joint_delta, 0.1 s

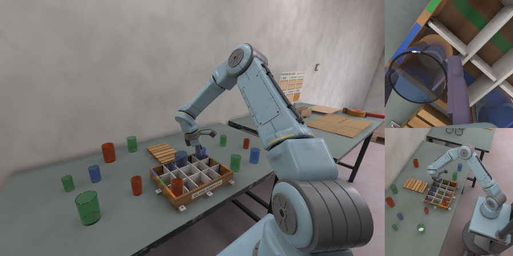R joints 29 49 32 98 -68 72 -44, 556 -130 78, -21 -27 -94, -79 61 -1, 58. Torso joints 520. Base. Camera -4 315 476, 76 -54 -35, -58 -82 1

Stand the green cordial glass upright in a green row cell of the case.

R501498501500501501498508
